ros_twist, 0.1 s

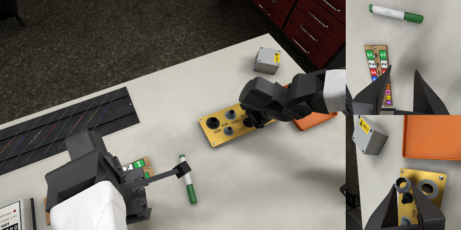R 402 -204 54, 46 -29 -84, -89 -12 -45, 33. L 332 246 102, 0 -1 -100, -94 34 -1, 51. Camera 241 217 612, 42 -23 -88, -52 -85 -3

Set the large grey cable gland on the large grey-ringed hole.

right_twist: {linear: {x: -0.065, y: 0.020, z: -0.007}, angular: {x: -0.86, y: 0.29, z: 0.91}}
right_gripper: {position: 0.023}
left_twist: {linear: {x: 0.000, y: 0.000, z: 0.000}, angular: {x: 0.00, y: 0.00, z: 0.00}}
left_gripper: {position: 0.051}
